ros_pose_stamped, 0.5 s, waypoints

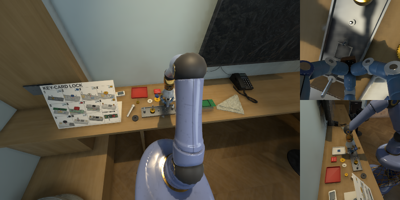R 477 -43 52, -17 0 -99, 97 -19 -16, 4, tips 0 -12 132, 9 5 133, -8 5 132. Camera 15 141 701, 62 -8 -78, -12 -99 0
pose: {position: {x: 0.4772, y: -0.0429, z: 0.0518}, orientation: {x: -0.768, y: -0.635, z: 0.063, w: 0.055}}
gripper: {position: 0.0044}
thumb: {thumb_x: 0.0000, thumb_y: -0.0115, thumb_z: 0.1324}
index: {index_x: 0.0085, index_y: 0.0051, index_z: 0.1327}
middle: {middle_x: -0.0080, middle_y: 0.0045, middle_z: 0.1321}

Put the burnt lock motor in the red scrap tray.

pose: {position: {x: 0.6099, y: 0.0931, z: 0.0511}, orientation: {x: -0.750, y: -0.661, z: 0.017, w: 0.012}}
gripper: {position: 0.0000}
thumb: {thumb_x: 0.0000, thumb_y: -0.0091, thumb_z: 0.1309}
index: {index_x: 0.0039, index_y: 0.0022, index_z: 0.1297}
middle: {middle_x: -0.0055, middle_y: 0.0036, middle_z: 0.1304}
